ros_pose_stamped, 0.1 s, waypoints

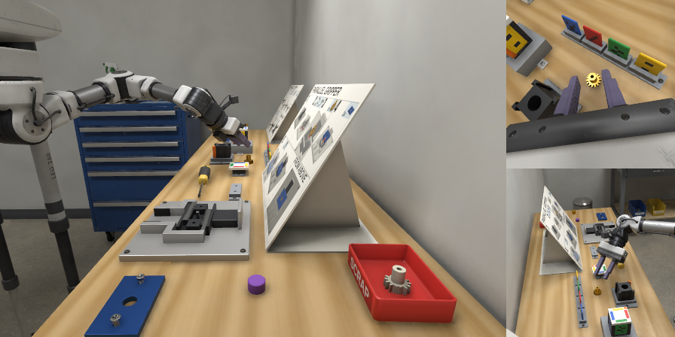R 727 340 879, 43 63 -64, 83 -56 1, 34. Base. Camera 937 -595 1065, -18 94 -28, 98 18 -1
pose: {position: {x: 0.7274, y: 0.3397, z: 0.8795}, orientation: {x: -0.799, y: -0.426, z: -0.377, w: 0.196}}
gripper: {position: 0.0337}
base: {forward: 0.0000, left: 0.0000, turn_left: 0.000}

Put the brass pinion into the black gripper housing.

pose: {position: {x: 0.7284, y: 0.3414, z: 0.8785}, orientation: {x: -0.799, y: -0.426, z: -0.377, w: 0.196}}
gripper: {position: 0.0377}
base: {forward: 0.0000, left: 0.0005, turn_left: 0.000}
